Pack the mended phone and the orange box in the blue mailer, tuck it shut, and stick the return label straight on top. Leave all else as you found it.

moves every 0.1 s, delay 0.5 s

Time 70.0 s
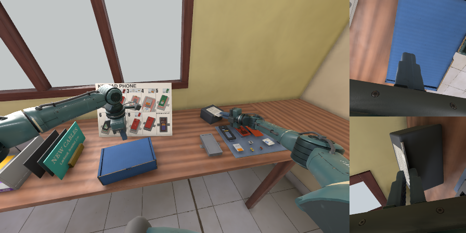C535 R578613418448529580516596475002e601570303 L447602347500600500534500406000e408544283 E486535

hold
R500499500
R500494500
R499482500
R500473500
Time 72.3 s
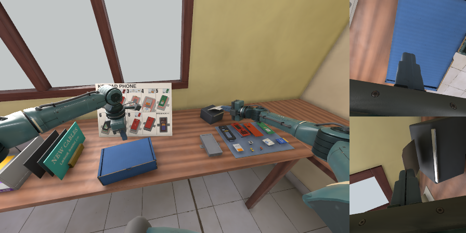C535 R574600415448530580516595475000e610559300 L447603347500600500535500406000e408544282 E486535

R456495471502502501500
R455496470502502501500
R456496470502503501500
R454497469503503501500
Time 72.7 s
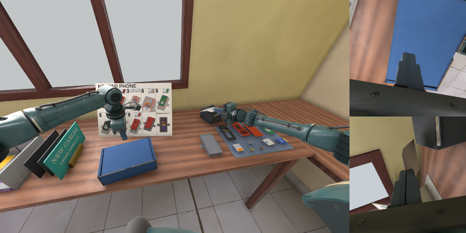C535 R556598403449528581515596476000e617559293 L447602347500600500535500406000e408544283 E486535

R453500469503503501500e479541492
R454502469502503501500
R454504469502503501500
R454504468502503502500e468535494
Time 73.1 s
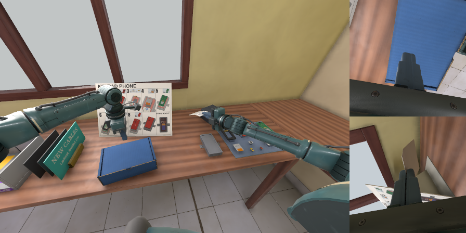C535 R538596389452526584513597478000e615573288 L447602347500600500535500406000e408544283 E486535

R454505468502502502500e465532494
R453504468502502501500e462531493
R453504469502503501500e458530492
R454504469502503501500e457527490
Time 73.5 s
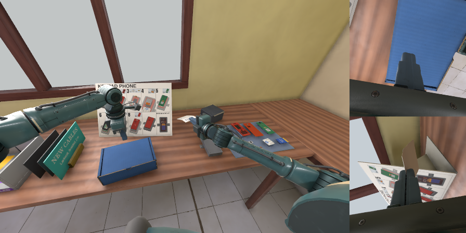C535 R519596376456523587511597480000e605589285 L447602347500600500535500406000e408544283 E486535

R454504469502502501500e455524488
R454504469502502501500e455520486
R453505469502502501500e454516486
R453506469502502501500e455513485
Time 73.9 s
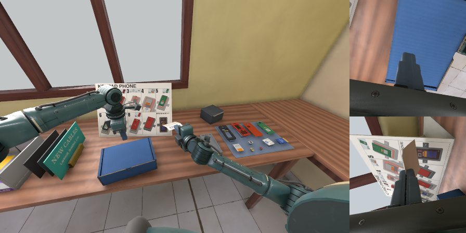C535 R499598362459519589508598483000e589603282 L447602347500600500535500406000e408544283 E486535

R455507469e457509485
R455508469501501500500e458506485
R456508470501501500500e459503485
R462511474e466501486 L500503500
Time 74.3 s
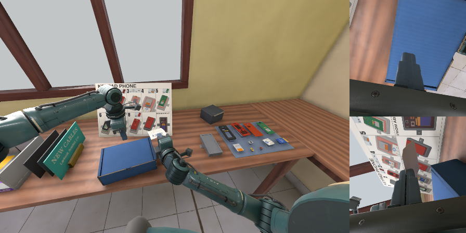C535 R479600348462516591506599485000e569612276 L447602347500600500535500406000e408544283 E486535

R471515480500500500500e477499494 L500507500
R483519488e489498500 L500513500
R493518496e497499501 L500517500
R499514499500500500500e501500500 L500517500
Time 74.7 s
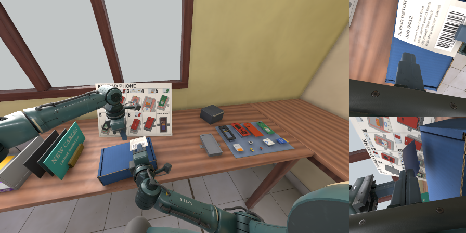C535 R460603335465514592505599487000e551615269 L447602347500600500535500406000e408544283 E486535

R500509500 L500512500
L500506500500499500500
hold
L500500500500500500500
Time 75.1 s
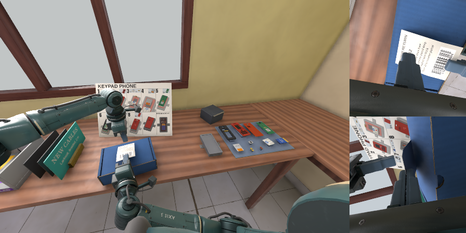C535 R452610329465514593505599487000e545614267 L447607347500600500535500406000e408547283 E486535

R500500500 L500500500
L500501500
L498508501
L495517502
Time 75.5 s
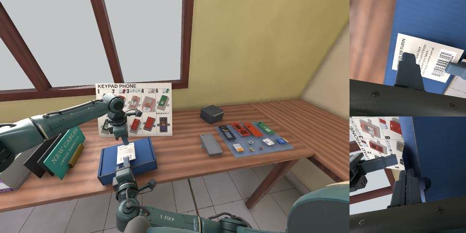C535 R451612329465514593505599487000e545615267 L447611347500600500535500406000e408548283 E486535

L495518502
L497513501
L499508501
L500507500
Le501499501
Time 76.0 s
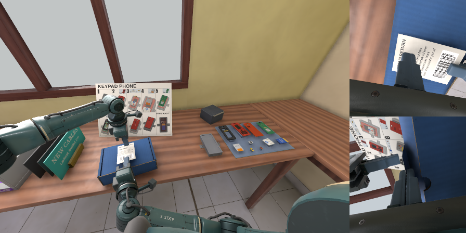C535 R451612329465514593505599487000e545615267 L446614347500600500535500406000e409550283 E486535

hold
hold
R500500499501500499514
R500499499
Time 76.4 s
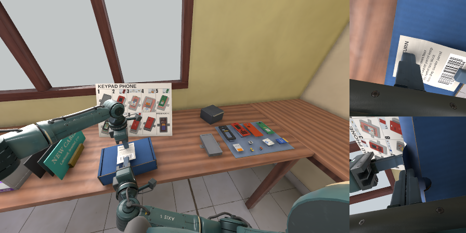C535 R451612330465514593505599487000e545615268 L445617347500600500535500406000e409552283 E486535

R500498500500500500500
R500498500
R500497500
R501497498
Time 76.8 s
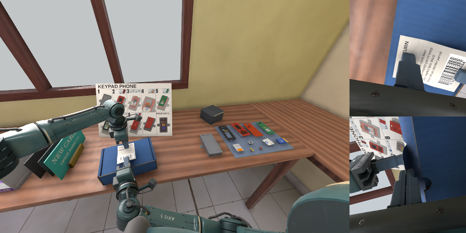C535 R451612330465514593505599487004e545615267 L445617347500600500535500406000e409551283 E486535

R502499496 L500507500
R503500492e504501501
R505500487e506501501
R506499483e508501501 L500503500
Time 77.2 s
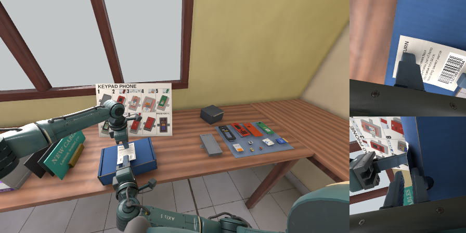C535 R451611329465514593505599487014e545615267 L445617348500600500535500406000e409551283 E486535

R507498481e508502498 L500498500
R506497484 L502497494
R505498487 L505497487
R503499492 L507499481
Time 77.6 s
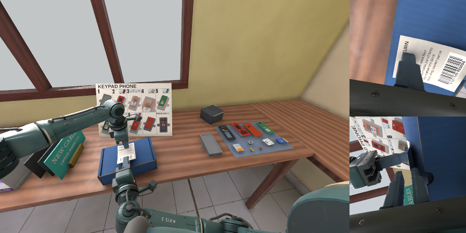C535 R453610326465514593505599487014e547615267 L445617348500600500535500406000e409551283 E486535

L507502479
R500500500 L505505485
L502506493
L501506498
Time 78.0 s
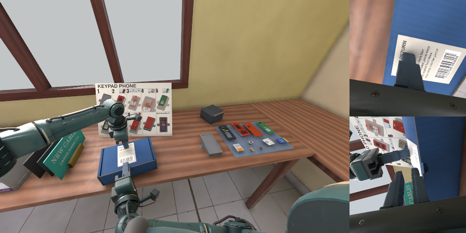C535 R456609318465514593505599487014e549616265 L446616345500600500535500406000e407550282 E486535

L501506499
hold
hold
hold
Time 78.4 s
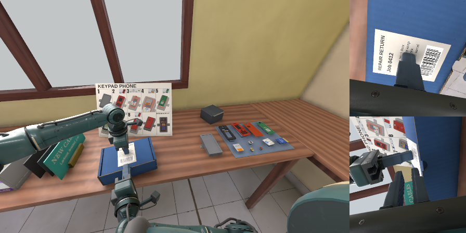C535 R456609318465514593505599487014e550616265 L448617339500600500535500406000e404551279 E486535

hold
L501502499
L501498498
L503496493
L505496488
L506500483
L506503482e493499495
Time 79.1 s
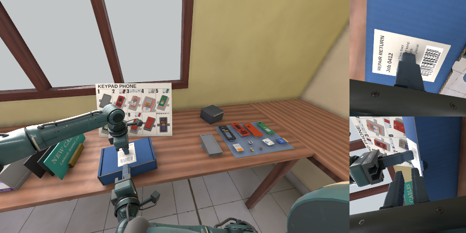C535 R456609318465514593505599487014e550616265 L448617339500600500535500406000e404551279 E486535

L505505486e496500497
L503505494e499501499
L501506499
L500506500
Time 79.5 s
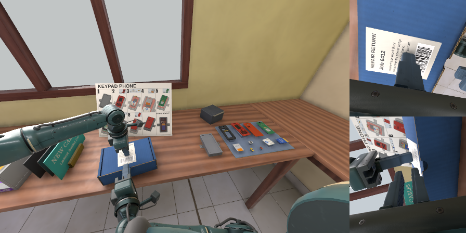C535 R456609318465514593505599487014e550616265 L450616334500600500535500406000e401551278 E486535

hold
hold
hold
hold
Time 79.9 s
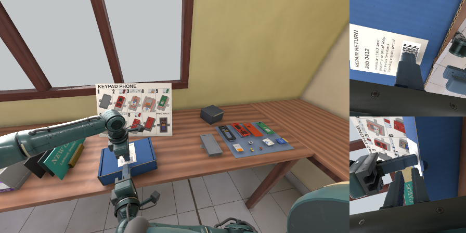C535 R456609318465514593505599487014e550616265 L451618330500600500535500406000e400551277 E486535

hold
R505497502500500500536 L500499500
R510494504 L499491498499500500540
R516490506 L492477493500500500540
R519487507 L484466486500500500540
R520487508e517499508 L475462480500500500540
R519488507e516498508 L472464477500500500540
R517489507 L476471480500500500532
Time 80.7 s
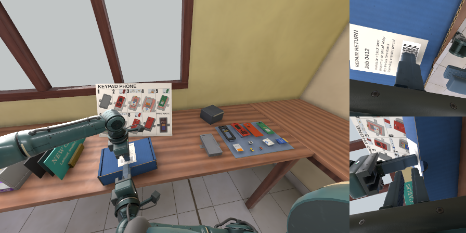C535 R457609318465514593505599487018e552616265 L451617330500600500535500406000e400550276 E486535

R513492505 L483479486
R507496503 L491489492
hold
hold
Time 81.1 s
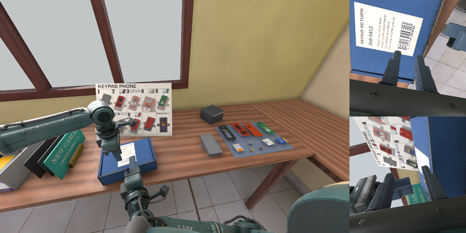C535 R465603321465514593505599487050e559616268 L443603323500600500535500406032e390543268 E486535

hold
hold
R507493501500500500510
R514484502
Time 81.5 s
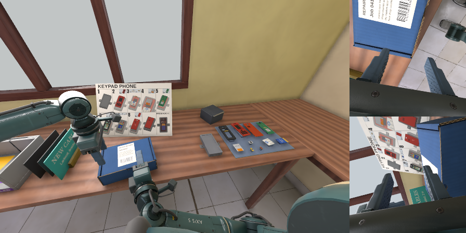C535 R470601323465514593505599487050e562615268 L437595318500600500535500406060e386541263 E486535

R523474503e514497507
R529468504e517496510
R526471504e515495508 Le500496500
R518480503e509496505
R509490501e504498503
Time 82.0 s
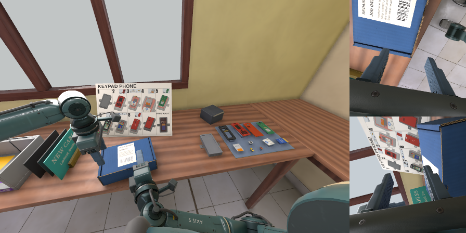C535 R472599323465514593505599487059e564615269 L437596318500600500535500406060e386541263 E486535

R503497500
hold
hold
hold
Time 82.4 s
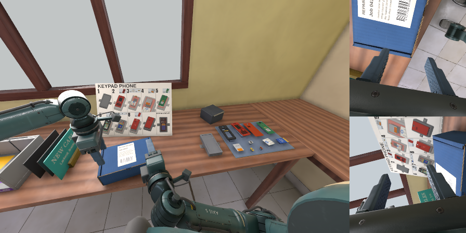C535 R482587325465514592505599487060e570613272 L437595318500600500535500406060e386540263 E486535

hold
hold
hold
hold
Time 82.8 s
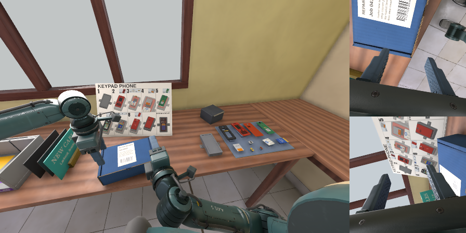C535 R484585325465514593505599487060e570613272 L437595318500600500535500406060e386540263 E486535

hold
hold
hold
hold
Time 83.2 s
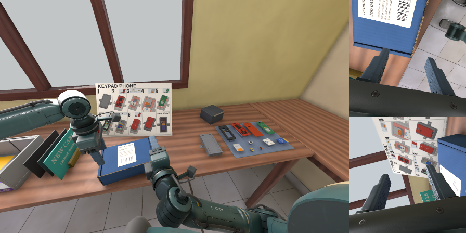C535 R484585325465514593505599487060e570613272 L437595318500600500535500406060e386540263 E486535

hold
hold
hold
hold
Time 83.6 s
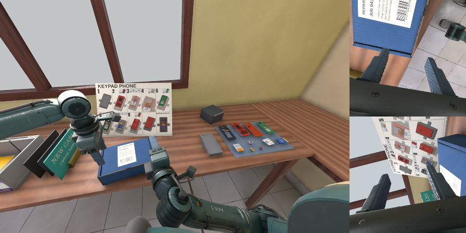C535 R484585325465514593505599487060e570613272 L437595318500600500535500406060e386540263 E486535

done
